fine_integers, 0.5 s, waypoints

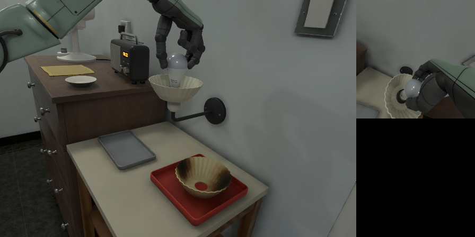R 747 54 322, 1 2 -100, 100 4 2, 53, tips 21 20 149, 31 91 150, 8 91 149, -14 51 68. Camera 474 -481 421, 44 80 -40, 89 -44 9
74698,5409,32246,21727,22688,334,5260,2059,1971,14854,3074,9143,14957,832,9137,14947,-1406,5148,6769

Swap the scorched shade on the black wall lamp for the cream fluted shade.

74646,5461,31693,23466,20844,343,3780,2261,4191,14448,2974,7948,14803,806,8066,14677,-1411,5058,6756
